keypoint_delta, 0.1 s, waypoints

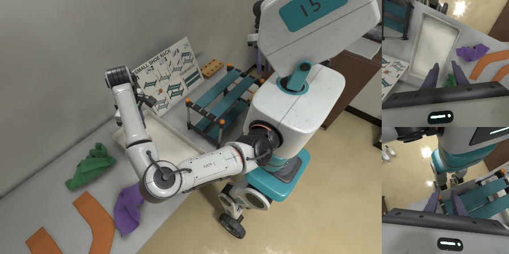R 329 645 788, 15 87 -47, -95 -1 -32, 36. L -202 641 442, 0 100 0, -19 1 -98, 42. Base. Camera 960, -2 81 58, 100 2 0

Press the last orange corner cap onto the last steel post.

R474458475541498512461499486 L501500501 B500500500
